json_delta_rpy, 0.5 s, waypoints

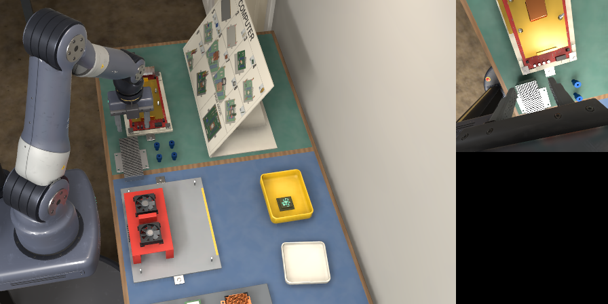R 298 274 888, 0 0 -100, 100 0 0, 62. Base. Camera 236 -845 2269, 17 57 -80, 98 -21 6

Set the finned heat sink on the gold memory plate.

{"arm": {"position": {"x": -17.0, "y": -70.0, "z": -12.0}, "rotation": {"roll": -0.2, "pitch": 0.3, "yaw": -0.4}}, "base": {"forward": 0.3, "left": -0.3, "turn_left": 0.0}}
